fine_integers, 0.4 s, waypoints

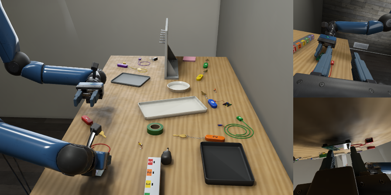R 565 -133 28, 11 81 -57, -99 14 0, 39. L 479 40 142, 0 -100 0, -100 0 0, 46. Base. Camera 765 -939 617, -6 91 -42, 100 6 -1
56475,-13258,2782,-15055,17348,7896,3881,47916,4016,14226,12122,-12091,12048,4578,0,0,0

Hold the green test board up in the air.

55589,-12409,9056,-15052,17336,7908,1958,47903,4014,14234,12122,-12094,12049,4578,22,-5,8
